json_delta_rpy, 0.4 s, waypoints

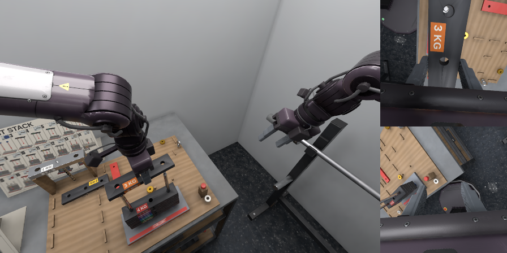R 468 -295 355, 21 32 -92, -15 -92 -36, 58. L 401 113 322, 0 0 -100, 88 48 0, 50. Base. Camera 138 -7 760, 71 -5 -70, -7 -100 0

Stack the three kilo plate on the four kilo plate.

{"right": {"position": {"x": 0.2, "y": -0.2, "z": 0.1}, "rotation": {"roll": -0.1, "pitch": 0.0, "yaw": 0.0}}, "left": {"position": {"x": -10.0, "y": -1.1, "z": -99.4}, "rotation": {"roll": -2.4, "pitch": 3.2, "yaw": -4.1}, "grip": 0.36}}
